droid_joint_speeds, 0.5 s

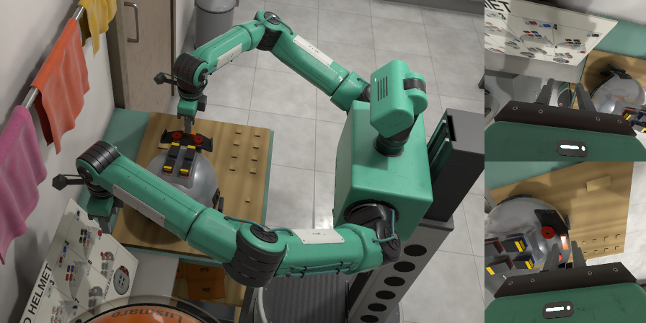R joints 107 24 -87 89 -75 100 -114, 597 -74 272, -1 0 -100, -1 -100 0, 25. L joints 126 33 -124 65 -58 92 26, 705 317 312, 0 0 -100, 4 -100 0, 45. Torso joints 504. Base. Camera 388 966 1350, 3 -66 -75, -98 -15 10

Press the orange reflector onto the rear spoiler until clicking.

[0.24, 0.09, -0.07, 0.05, 0.21, 0.05, -0.02, 0.46, 0.00, 0.00, 0.00, 0.00, 0.00, 0.00, 0.00, 0.59, 0.000, 0.000, 0.000, 0.000]
